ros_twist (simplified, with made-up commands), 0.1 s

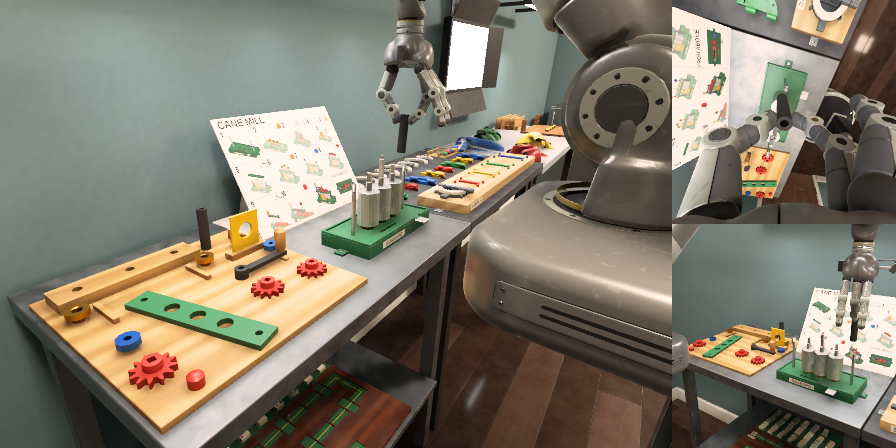R 553 -364 271, -1 1 -100, -96 -27 1, 14, tips 0 -19 175, 30 94 176, 0 17 178, -30 94 176. Base. Camera 26 496 384, 61 -70 -37, -75 -66 0

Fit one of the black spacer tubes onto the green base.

twist: {linear: {x: -0.011, y: -0.014, z: -0.057}, angular: {x: 0.00, y: 0.00, z: 0.00}}
gripper: {position: 0.000}
thumb: {thumb_x: 0.000, thumb_y: 0.000, thumb_z: 0.000}
index: {index_x: 0.000, index_y: 0.000, index_z: 0.000}
middle: {middle_x: 0.000, middle_y: 0.000, middle_z: 0.000}
ring: {ring_x: 0.000, ring_y: 0.000, ring_z: 0.000}
cmd_vel: {linear: {x: 0.000, y: 0.000}, angular: {z: 0.00}}
